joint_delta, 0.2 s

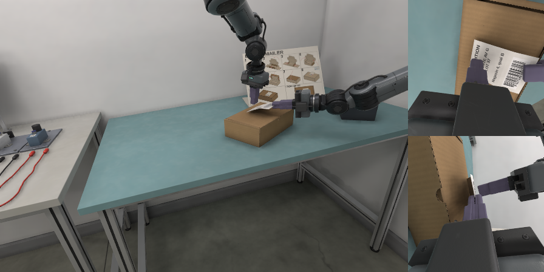R joints 7 18 -52 74 9 17 -70, 491 17 115, 74 66 -10, 7 7 100, 0. L joints 65 14 -90 61 -61 -22 62, 570 63 123, 18 -8 -98, -92 -37 -14, 0. Torso joints 593. Base. Camera -196 567 408, 85 -30 -43, -37 -92 -10

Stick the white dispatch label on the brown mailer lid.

R503490499473502518499499 L485486491465526506477501 B500500500
